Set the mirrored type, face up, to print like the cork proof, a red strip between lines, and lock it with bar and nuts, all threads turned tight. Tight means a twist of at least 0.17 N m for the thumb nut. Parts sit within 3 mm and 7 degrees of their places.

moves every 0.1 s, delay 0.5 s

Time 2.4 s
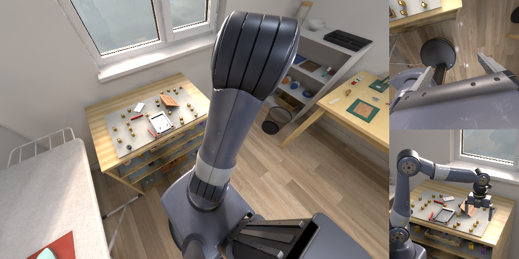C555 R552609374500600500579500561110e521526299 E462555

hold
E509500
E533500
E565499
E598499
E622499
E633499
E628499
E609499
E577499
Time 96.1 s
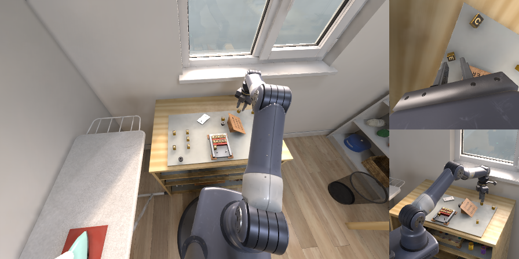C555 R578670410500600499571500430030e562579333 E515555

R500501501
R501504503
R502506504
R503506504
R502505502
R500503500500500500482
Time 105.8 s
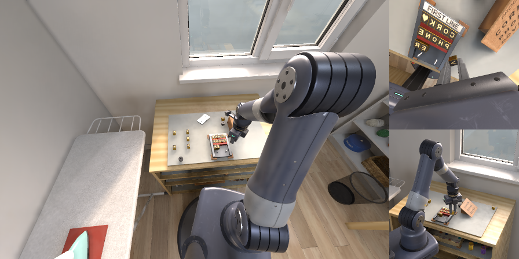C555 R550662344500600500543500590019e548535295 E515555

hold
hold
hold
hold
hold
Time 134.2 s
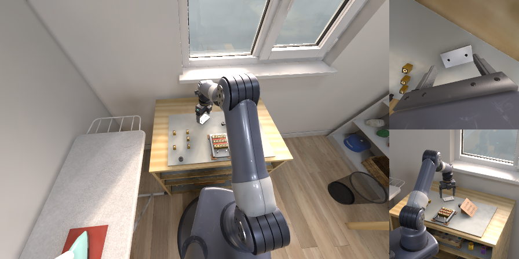C555 R516670393500600500566500575090e530563324 E515555

R502510504
R503512505
R502510504
R501506501
R501502499500500500481
hold
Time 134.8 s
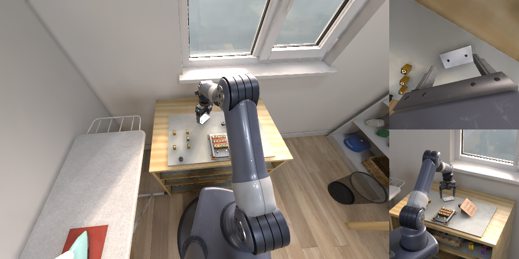C555 R516672393500600500566500575090e530565326 E515555

hold
hold
R500496499
R500491499
R502484495501501500500
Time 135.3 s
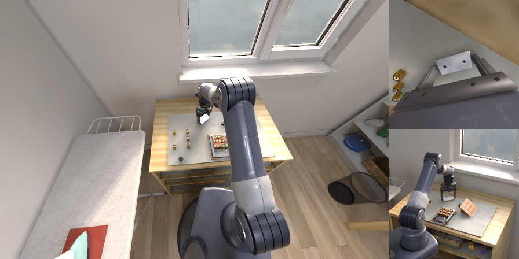C555 R517677395500600500566500575081e530567328 E515555

R505477489501503500500
R510477475500508500500
R516483457499515500500
R520491445499520500500
R522495441500521500500
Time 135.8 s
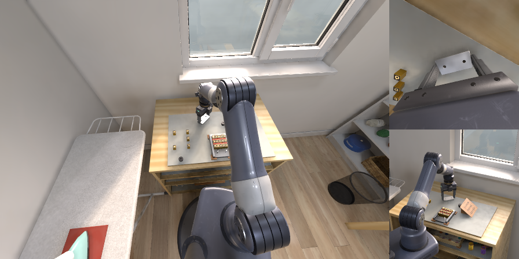C555 R517675395500600500566500575080e531565326 E515555

R523498440500521500500
R523498439499521500500
R522498440499521500500
R522498442499520500500
R518498451499517500500
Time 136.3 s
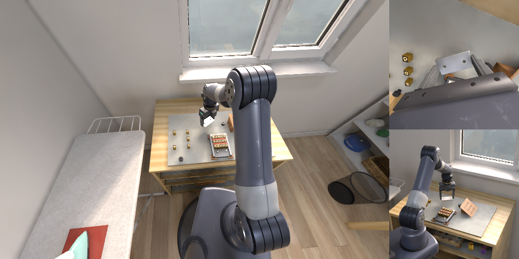C555 R524666375500600500582500557080e535548312 E515555

R513498465500512499500
R509499477500508499500
R506500485500506500500
R504500490
R502499496499501500500
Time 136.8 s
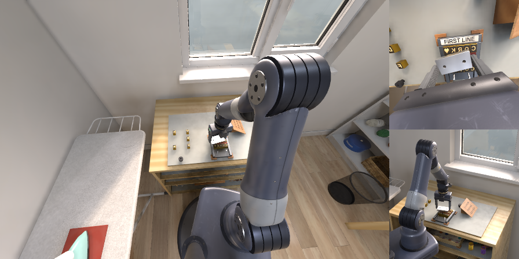C555 R535666344500600500598500521080e541535296 E515555

R501499499
R500499500500500500500
hold
R500501499
R501503499
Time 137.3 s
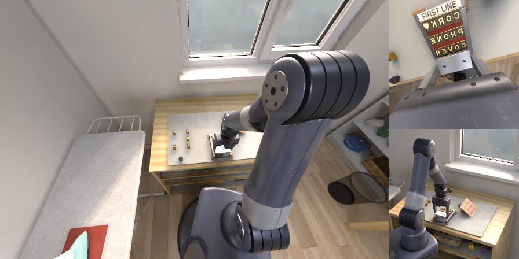C555 R539665334500600500600500509080e542533292 E515555

R501504499
R501503499
R500503499
R500503499
R501503500
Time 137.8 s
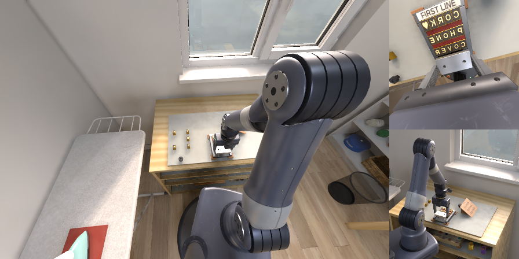C555 R539666334500600500600500509080e542533292 E515555

hold
hold
R500499499
hold
hold
